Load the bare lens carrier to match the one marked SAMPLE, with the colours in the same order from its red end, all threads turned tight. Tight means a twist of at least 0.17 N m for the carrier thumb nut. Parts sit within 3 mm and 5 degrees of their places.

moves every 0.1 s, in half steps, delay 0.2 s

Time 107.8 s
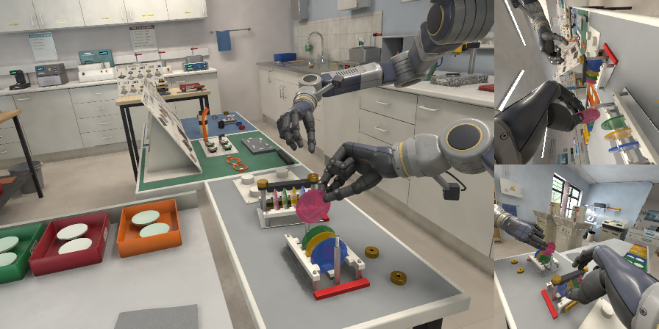C521 R531565451505579439431459440043t515518625i523575625m506577625r490540566l479540560e619531510 L532572393418556491521515403000t515461624i524449626m506447625r490458556l478458551e616559304

R497526599526522495500t500501500i500499500m500498500r500500499l500499500e499394530 L503530499
R497526597526522495500t500504500i500498500l500500499e496414518
R497526597526522495500t500507499i500496500m500496500r500500498l500500498e496436509
R497526597526522495500t500499500i500501500m500499500r500500501l501500500e499460504
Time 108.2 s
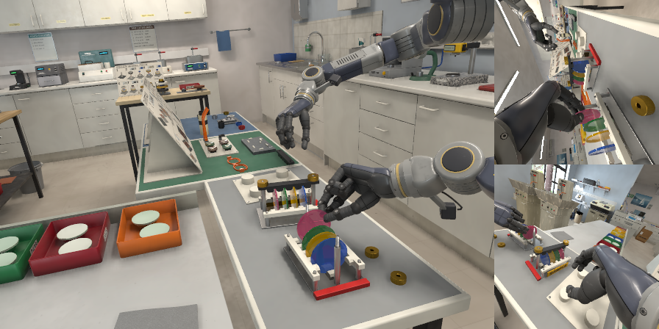C521 R529572477499590457419475448037t515521624i523573625m506574625r490540566l479539559e622508517 L533581393418556489522513403000t515461624i524449626m506447625r489457556l478458551e619562307

R497526597524522494500r500500501e495474502
R497526597524522494500l500500501e493480502
R496526597526522495500e489484502
R496526597526522495500e489484500
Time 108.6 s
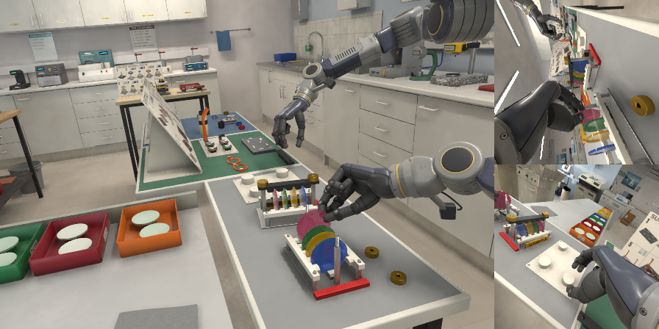C521 R528579500498597475410487459037t515521624i523573625m506573625r490540566l479539559e621501518 L533581393418556489522513403000t515461624i524449626m506447625r489457556l478458551e619562307

R498526591525522497500e487492501
R498524585523520496500e480492501
R500520568519516496500e480494501
R498512551514512497500
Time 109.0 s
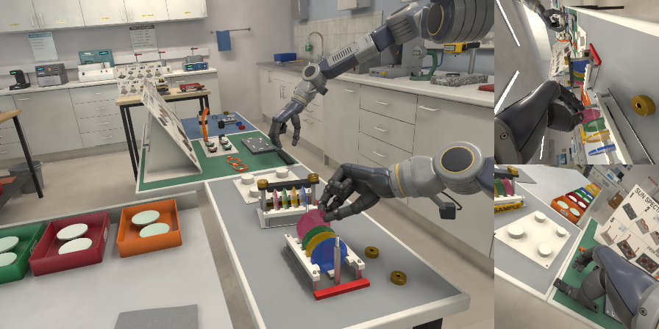C521 R527585522499600493404497473038t515521624i523574625m506573625r490540566l478539559e618499518 L533581393418556489522513403000t515461624i524449626m506447625r489457556l478458551e619562307

R501506526509508499500
R502500507
hold
hold
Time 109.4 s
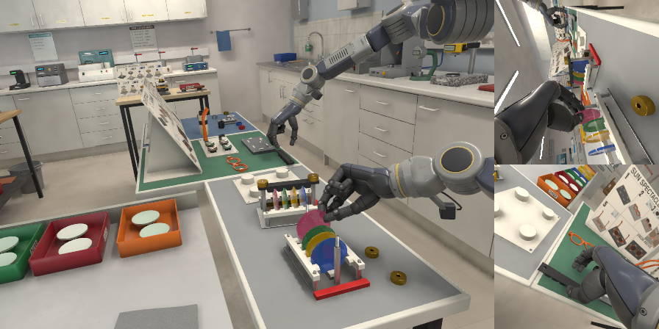C521 R526587529500600500402500479038t515521624i523574625m506573625r490540566l478539559e616498518 L532581393418556489522513403000t515461624i524449626m506447625r489457556l478458551e619562307

L501506496502502501500t502489497m499505498
L500514496502504501500t501492498i498506498m499504499
L501518496502502501500t501494498i499505498m500503499
L503518497t501495499i499504499m500502499l500500501
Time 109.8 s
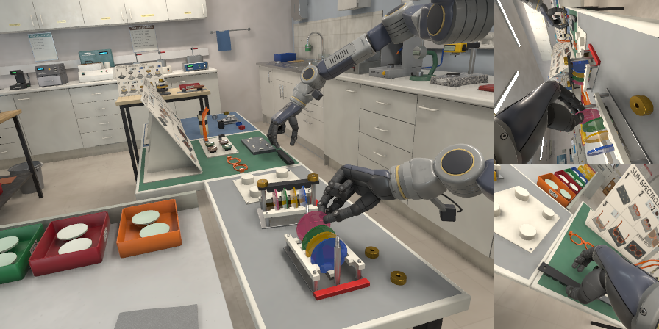C521 R526587529500600500402500479038t515521624i523574625m506573625r490540566l478539559e616498518 L532583393418556491520514403000t515462624i524449626m506447625r489457556l478458551e620561306

L503516499t501495499i499503499r500501501
L503512499t501496499r500501502l501501502
Li499502499r500501503l501501502
Lt501497499m500501499l501501503
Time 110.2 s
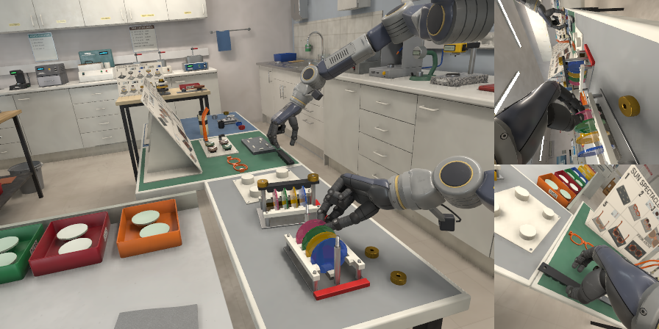C521 R526587529500600500402500479038t515521624i523574625m506573625r490540566l478539559e616498518 L532586392418556491520514403000t515463625i524449626m506446625r490458557l478459551e622562307

Lr500501502
hold
Lt500499500i500499500m500499500l501500500
Lt500500501r500499499
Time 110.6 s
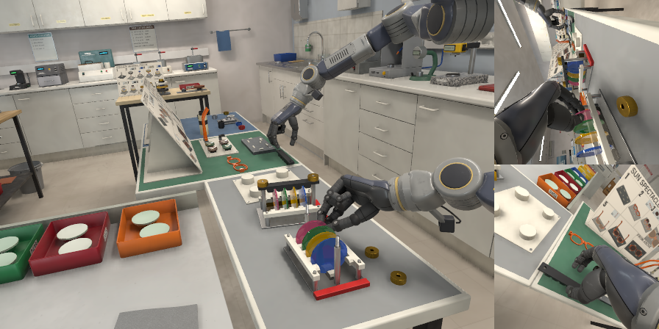C521 R526587529500600500402500479038t515521624i523574625m506573625r490540566l478539559e616498518 L532587392418556491520514403001t515463624i524448626m506446625r490459560l479460555e622563307

Lt500499500i500499500
Lt500500499i500499500m500499500
Lt500500499
Li500499500
Li500499500m500499500
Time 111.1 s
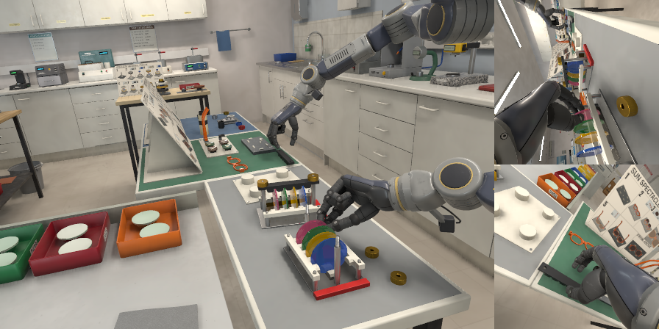C521 R526587529500600500402500479038t515521624i523574625m506573625r490540566l478539559e616498518 L532587392418556491520514403003t515463624i524446626m506444625r490458560l479460554e622563307

hold
Li500499500m500499500
hold
Li500499500m500499500
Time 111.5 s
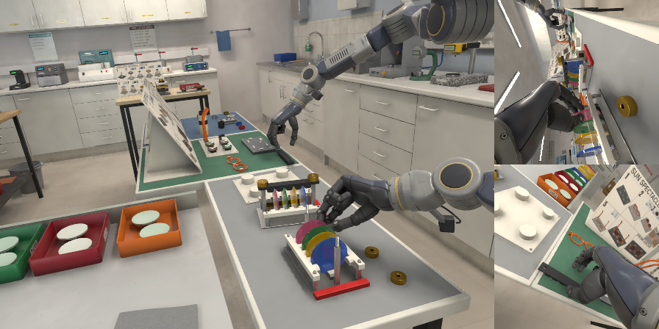C521 R526587529500600500402500479038t515521624i523574625m506573625r490540566l478539559e616498518 L532587392418556491520514403004t515463624i524444626m506443625r490458560l479460554e622563307

hold
Li500499500
Lm500499500
Li500499500
hold
Li500499500m500499500
hold
Li500499500
L504498500m500499500
L507496498i500499500
L509494499
L511492500i500499500m500499500
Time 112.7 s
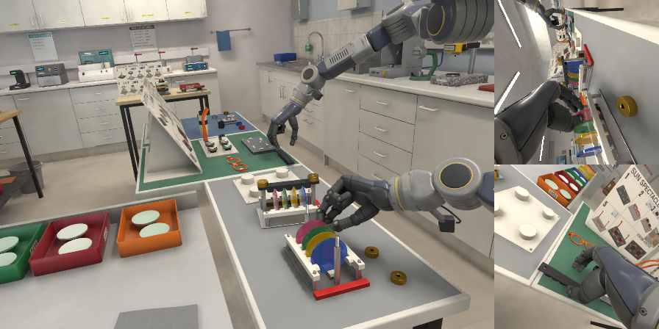C521 R526587529500600500402500479038t515521624i523574625m506573625r490540566l478539559e616498518 L532587392418556491520514403006t515463624i524442626m506441625r490458560l479460554e622563307

L516488502
L520486503i500499500
L516490502m500499500
Li500499500
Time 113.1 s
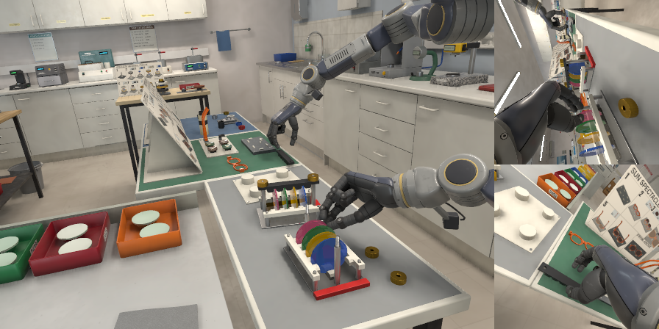C521 R526587529500600500402500479038t515521624i523574625m506573625r490540566l478539559e616498518 L535585393418556491520514403007t515463624i524441626m506440625r490458560l479460554e624563306

L503498499
Li500499500m500499500
hold
R501510498 Li500499500
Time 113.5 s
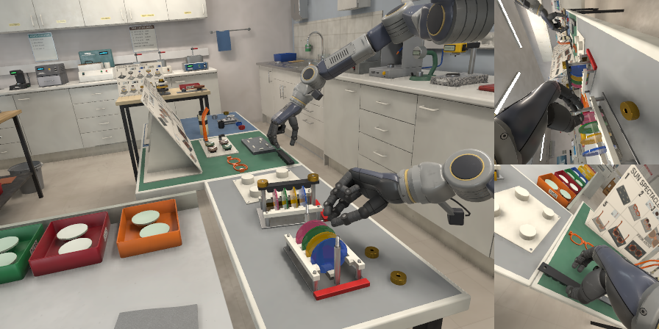C521 R526587529500600500402500479038t515521624i523574625m506573625r490540566l478539559e616498518 L536584393418556491520514403008t515463624i524440626m506439625r490458560l479460554e624563306

R501524496 Lm500499500
R501532496 Li500499500
R501532498
R501530498500500500500 Li500499500m500499500
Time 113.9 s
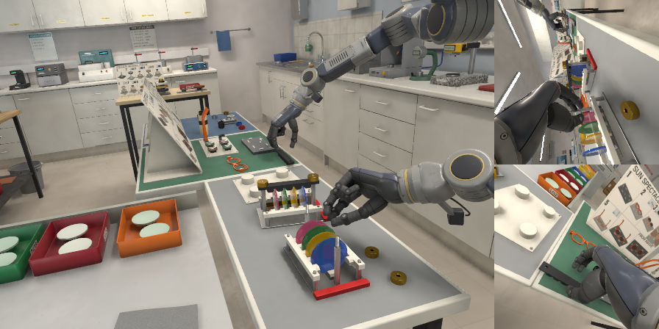C521 R526590529500600500402500479038t515521624i523574625m506573625r490540566l478539559e615501518 L536584393418556491520514403009t515463624i524439626m506438625r490458560l479460554e624563306

R501528498
R503518499 Li500499500
Lm500499500
hold
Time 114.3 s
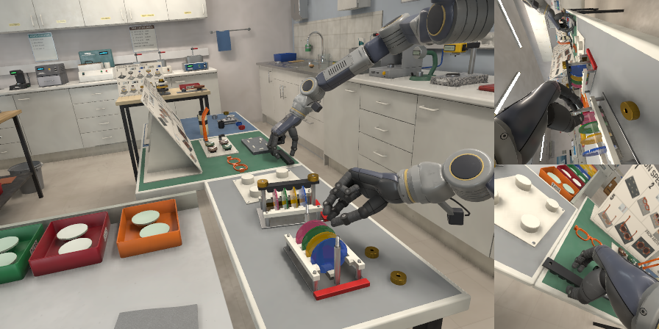C521 R526598529500600500402500479038t515521624i523574625m506573625r490540566l478539559e614507517 L536584393418556491520514403010t515463624i524438626m506437625r490458560l479460554e624563306

Li500499500
Rt500504500i500497500m500497500
Rt500505500i500495500m500495500
Rt500505500 Li500499500
Rt500504500i500495500m500495500
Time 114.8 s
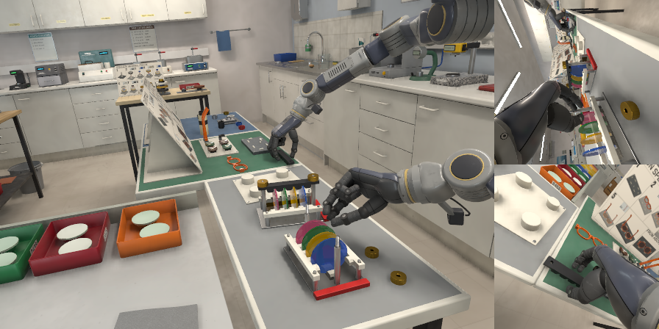C521 R526598529500600500402500479035t515522624i523572625m506571625r490540566l478539559e614507517 L536584393418556491520514403011t515463624i524437626m506436625r490458560l479460554e624563306

Rt500504500i500495500m500495500
Rt500504500i500495500m500495500 Li500499500
Rt500504500i500495500m500495500
Rt500504500i500495500m500495500
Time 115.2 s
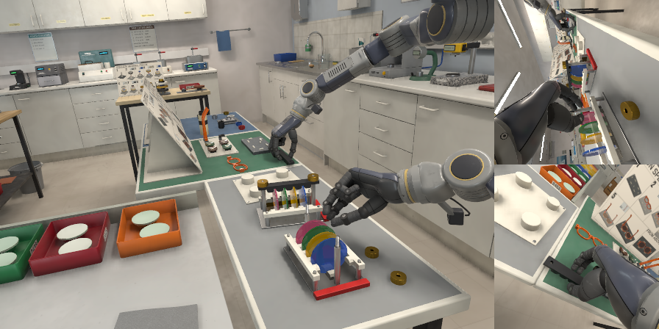C521 R526598529500600500402500479024t515527624i523567625m506566625r490540566l478539559e614507517 L536584393418556491520514403012t515463624i524436626m506436625r490458560l479460554e624563306

Rt500501500i500495500m500498500
Rt500502499i500499499
Rt501510497i499497498m500496498r500500498l501500499
Rt501518495i499494498m500493497r500500497l501500497
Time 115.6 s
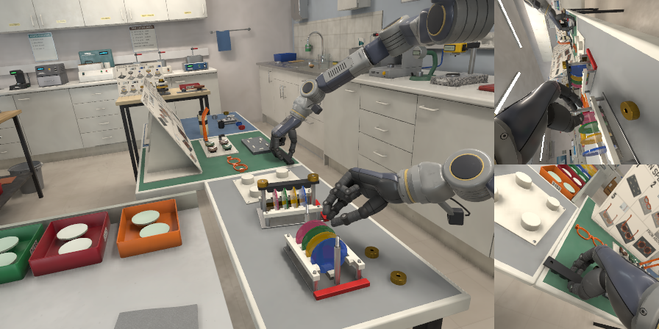C521 R526598529500600500402500479018t515529625i524561626m506562626r490540566l478539559e614507517 L536584393418556491520514403012t515463624i524436626m506436625r490458560l479460554e624563306

Rt501519494i499492498m500492496
Ri499491497m499491496r500500497l501500497
Ri499490497r500500497
Rl500500498
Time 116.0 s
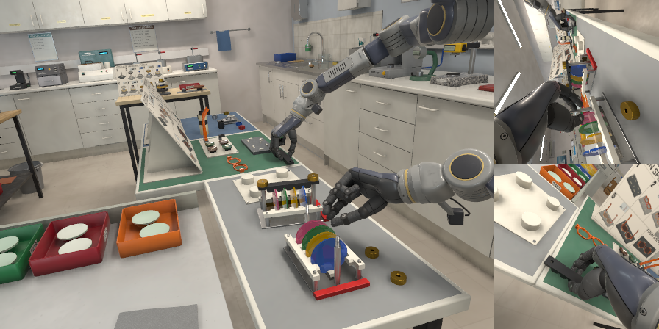C521 R526598529500600500402500479015t516531624i524562625m507561625r490540563l479539557e614507517 L536584393418556491520514403012t515463624i524436626m506436625r490458560l479460554e624563306

Ri499491497r500500497l500500498
hold
Ri498491497r500501497l500501498e503510499
Re512526496
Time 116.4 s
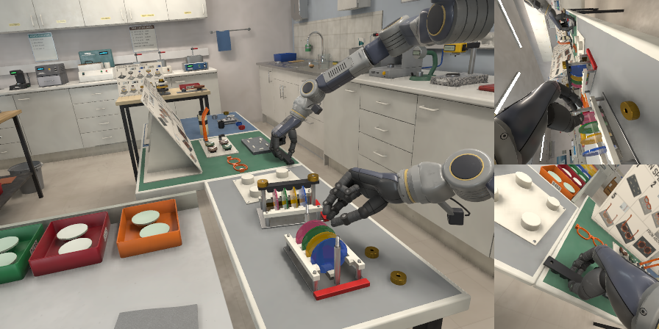C521 R526598529500600500402500479015t515531624i524561625m506561625r491540560l479539554e614507517 L536584393418556491520514403012t515463624i524436626m506436625r490458560l479460554e624563306

R503498499e515542493
Rr499501499l500501499e519544490
Re515546489
Re514548486
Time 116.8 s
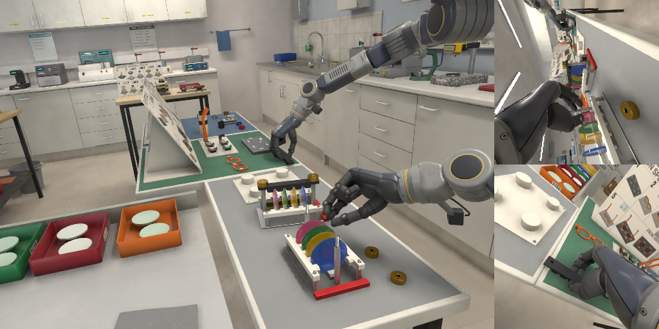C521 R526598529500600500402500479015t515531624i523561625m506561625r491541558l479540552e617513516 L536584393418556491520514403012t515463624i524436626m506436625r490458560l479460554e624563306

Rr500501499l500501499e510548485
Re507550481
Re504552478
Re500552477
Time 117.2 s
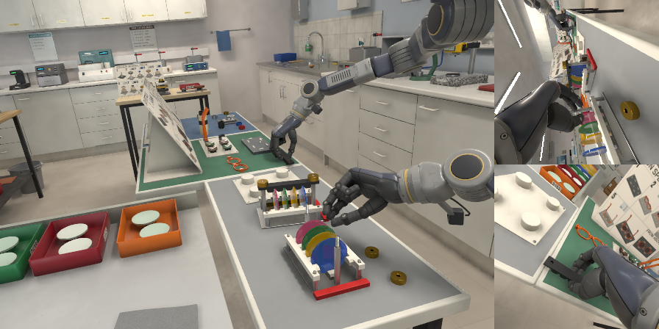C521 R526598529500600500402500479015t515531624i523561625m506561625r490542557l478541552e620523513 L536584393418556491520514403012t515463624i524436626m506436625r490458560l479460554e624563306

Re497550475
Re493548474
Re489548472
Re485546471
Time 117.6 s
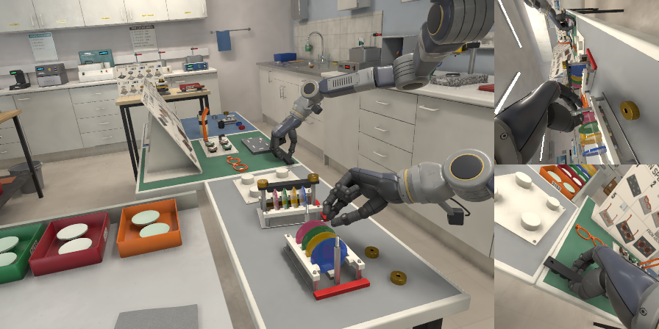C521 R526598529500600500402500479015t515531624i523561625m506561625r490542556l478542551e621537506 L536584393418556491520514403012t515463624i524436626m506436625r490458560l479460554e624563306

Re483544470
Re480542469
Re477538470
Re475534469
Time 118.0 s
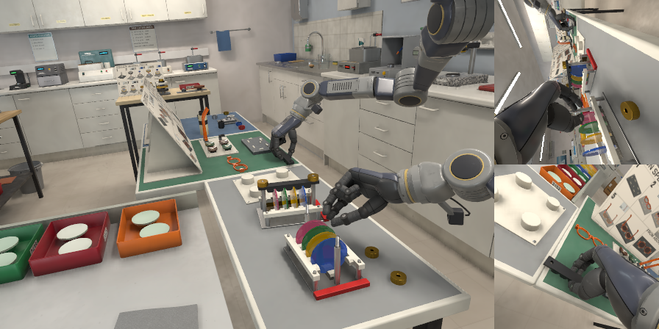C521 R526598529500600500402500479015t515531624i523561625m506561625r490542556l478542551e617547499 L536584393418556491520514403012t515463624i524436626m506436625r490458560l479460554e624563306

Re472532468
Re471528470
Re470524472
Re468522471
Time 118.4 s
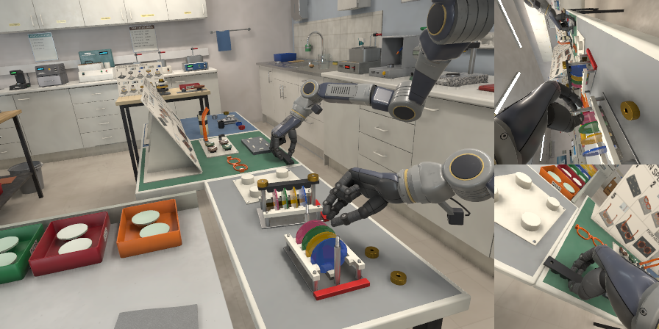C521 R526598529500600500402500479015t515531624i523561625m506561625r490542556l478542551e613553494 L536584393418556491520514403012t515463624i524436626m506436625r490458560l479460554e624563306

Re468520473
Re467516475
Re467514475
R502482494e475508482 L506492500503498497500
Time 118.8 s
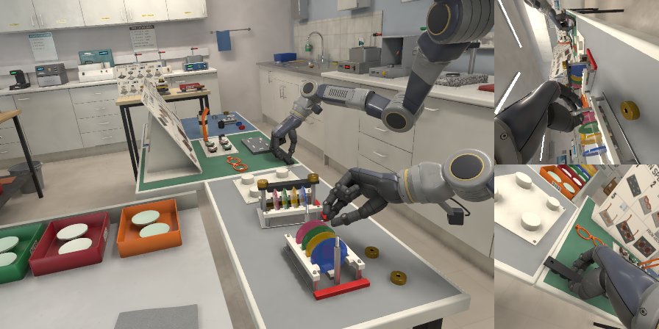C521 R526598529500600500402500479015t515531624i523561625m506561625r490542556l478542551e605559486 L536584393418556491520514403012t515463624i524436626m506436625r490458560l479460554e624563306

R502454490e486500497 L515478501512494492500
R504434474500498500500 L518468498519488488500
R503426448 L514466490523484485500
R503434424 L508468484526484482500
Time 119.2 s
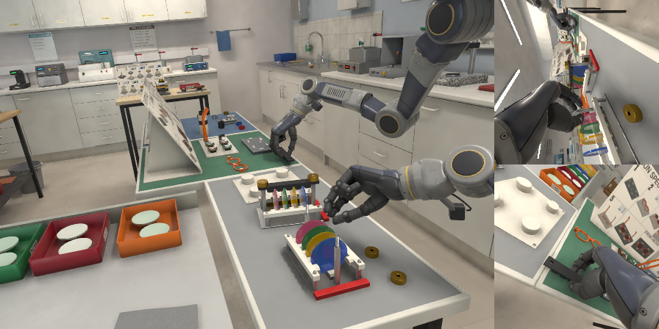C521 R526592527500600500402500479015t515531624i523561625m506561625r490542556l478542551e602560483 L538581394420560492524519405012t515463624i524436626m506436625r490458560l479460554e626564307

R502444411 L505472481527484480500
R502454404500498500500 L503476475526484482500
R503462403 L504478472526484482500
R503468401 L503480469526484482500
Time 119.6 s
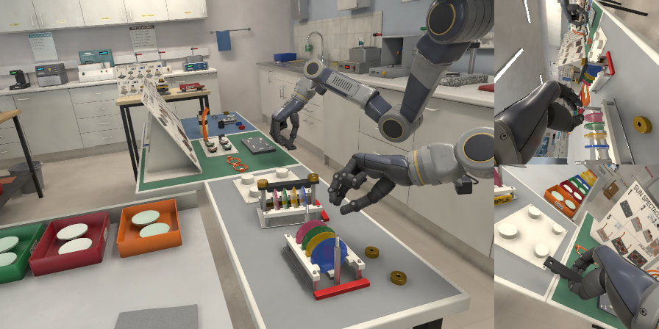C521 R526578510500600500402500478015t515531624i523561625m506561625r490542556l478542551e603564476 L540575390431572496539533414012t515463624i524436626m506436625r490458560l479460554e629564308

R502470398 L501484468526484482500
R503474396497498501500e507512471 L501488468526484482500
R503478396 L500490466526484482500
R503480396 L498490465526484482500
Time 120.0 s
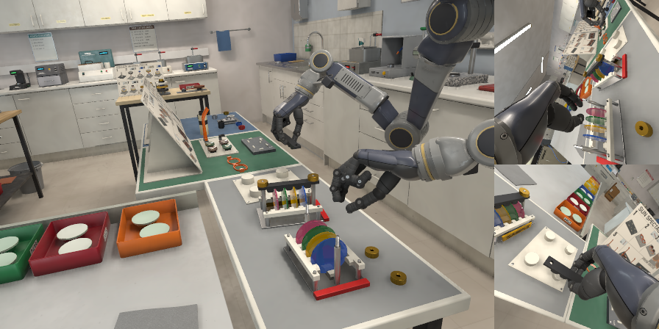C521 R526572491500600500403500478015t515531624i523561625m506561625r490542556l478542551e604567470 L540572385440580503552542426012t515463624i524436626m506436625r490458560l479460554e632564307

R503480396500498500500 L498492465526484482500
R503482396 L498494465526484482500
R503486396 L499496463526484482500
R503488396498498499500 L499498463526484482500
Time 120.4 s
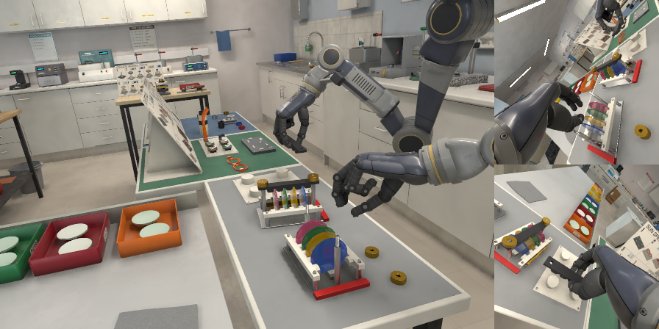C521 R527567465499600500403499477015t515531624i523561625m506561625r490542556l478542551e605570462 L540570377452587515569547445012t515463624i524436626m506436625r490458560l479460554e637564305

R503488396 L498498465526484482500
R505490397e484498498 L498500465524484481500
R505492397499498502500e478496500 L498502465524484481500
R502494398 L497502467526484482500
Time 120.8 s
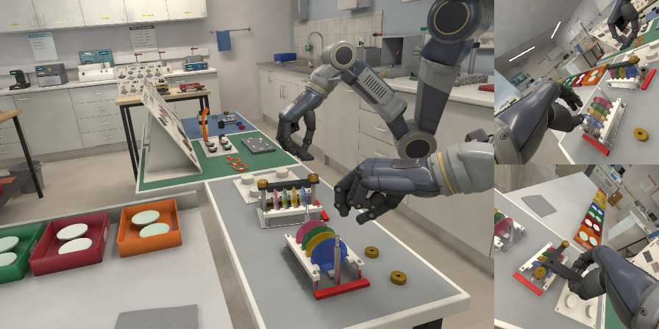C521 R527565444499600500403499476015t515531624i523561625m506561625r490542556l478542551e603570459 L540569370461588526580546461012t515463624i524436626m506436625r490458560l479460554e640563304

R503494396 L497502467526484482500
R503496396 L498504465527484480500
R503500396 L498504465527484480500
R503504396497498501500 L498504465526484482500
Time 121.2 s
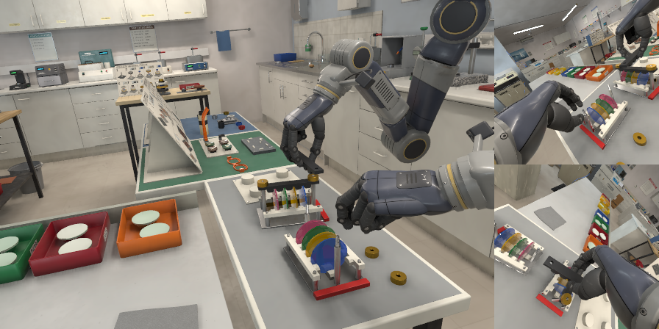C521 R527564421499600500403499475015t515531624i523561625m506561625r490542556l478542551e596569459 L539570363470587539590540481012t515463624i524436626m506436625r490458560l479460554e643563304

R503508396e444482479 L497506467526484482500
R503512403e447480476 L497508467524484481500
R502520411 L497510467524484481500
R503530430 L499512470526484482500
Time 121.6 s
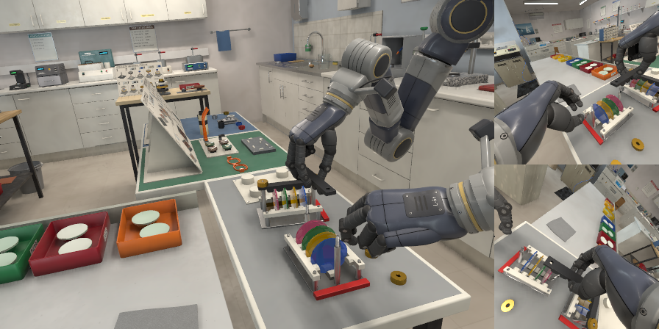C521 R527565398499600499403498474015t515531624i523561625m506561625r490542556l478542551e584566455 L538571356476581554596528500012t515463624i524436626m506436625r490458560l479460554e646563304

R503540463499498502500 L499514470526484482500
R504534489 L500516472526484482500
R504516501 L500522478526484482500
R501502503 L499518485518486486500
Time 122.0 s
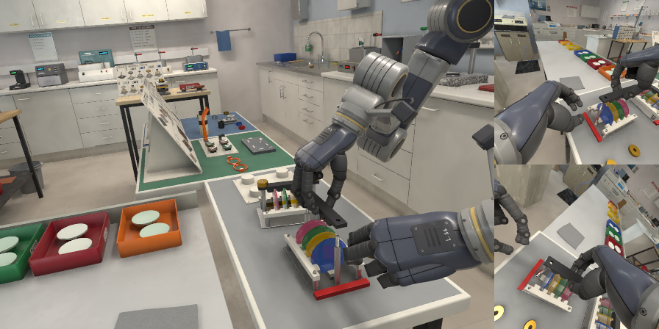C521 R528573382498600500404498473015t515531624i523561625m506561625r490542556l478542551e581565450 L538574348480571568598510518012t515463624i524436626m506436625r490458560l479460554e648564307

L500508496509494493500
hold
hold
L504498501
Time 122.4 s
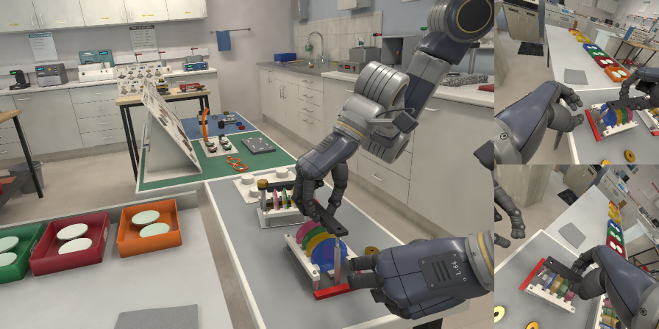C521 R528574382498600499404498473015t515531624i523561625m506561625r490542556l478542551e582565450 L537577346480564575597500526012t515463624i524436626m506436625r490458560l479460554e649565308

hold
hold
hold
hold
